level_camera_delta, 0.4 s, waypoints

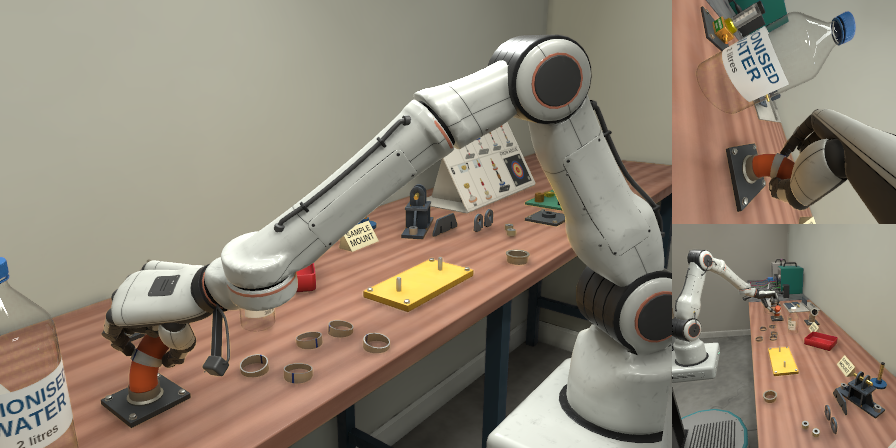R -300 445 821, -26 81 52, -94 -33 4, 24, tips 20 36 176, 22 98 178, 9 64 89, -15 61 79, -31 59 72. Base. Camera 525, -1 29 96, 100 4 0

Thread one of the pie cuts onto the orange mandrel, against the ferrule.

R491521490526499476484t501511498i502489498m500500500r500500500l501500501 B500500500
